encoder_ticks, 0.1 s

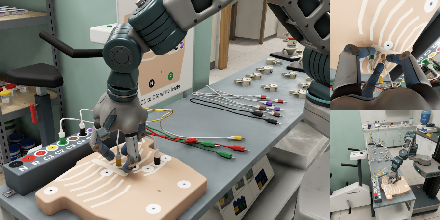R joints 38 -89 37 92 23 44 54, 549 185 72, 27 -12 -96, 90 -31 29, 147, tips 0 -47 157, 18 0 157, 0 119 142, -17 0 157. Torso joints 550. Base. Camera 35 651 459, 58 -72 -39, -78 -63 0
2475,1032,2468,3094,2315,2554,2657,147,0,-47,157,18,0,157,0,119,142,-17,0,157,550,0,0,2048

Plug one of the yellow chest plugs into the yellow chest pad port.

2471,1034,2446,3093,2325,2575,2645,147,0,-48,157,18,0,157,0,119,142,-17,0,157,550,0,0,2048
